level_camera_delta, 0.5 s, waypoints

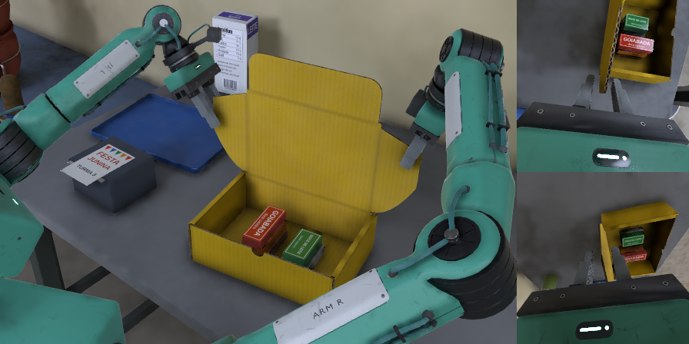R 264 601 911, -27 95 15, -50 0 -87, 28. L -79 635 1101, 51 81 -28, -49 0 -87, 28. Base. Camera 838, 0 57 82, 100 0 0

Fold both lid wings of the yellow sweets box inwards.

R500500500500499500472 L501500500500500500472 B500500500
